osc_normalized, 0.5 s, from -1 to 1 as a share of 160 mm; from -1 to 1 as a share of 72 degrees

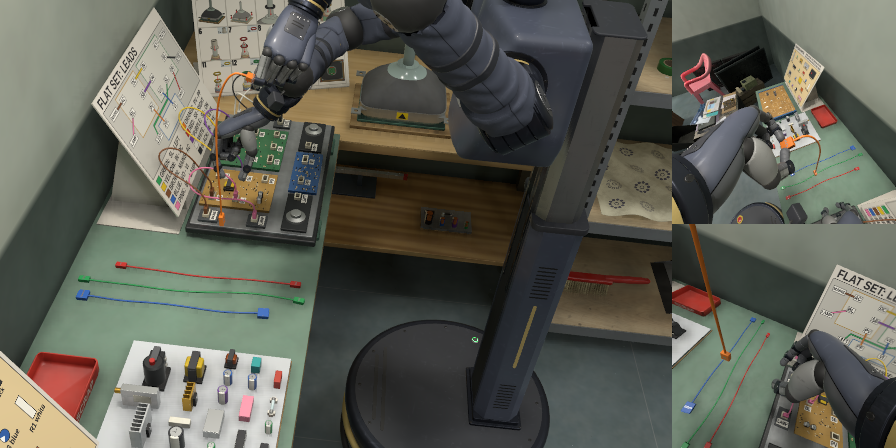R 541 78 968, 1 34 -94, 100 -2 0, 13, tips 15 27 125, 15 66 125, 6 44 74, -10 41 66, -21 39 60. L 478 184 1237, 42 0 -91, -1 -100 0, 4, tips 18 -34 106, 18 -61 107, 7 -45 63, -10 -42 56, -22 -42 51. Base. Camera 308 1279 1899, 1 -76 -65, -99 -8 7

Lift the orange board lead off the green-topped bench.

[0.000, 0.000, 0.000, 0.000, 0.000, 0.000, 0.72, 0.000, 0.000, 0.000, 0.000, 0.000, 0.000, 0.000, 0.000, 0.000, 0.000, 0.000, 0.000, 0.000, 0.000, 0.000, 0.000, 0.000, 0.000, 0.000, 0.000, 0.000, 1.00, 0.000, 0.000, 0.000, 0.000, 0.000, 0.000, 0.000, 0.000, 0.000, 0.000, 0.000, 0.000, 0.000, 0.000, 0.000, 0.000, 0.000, 0.000]
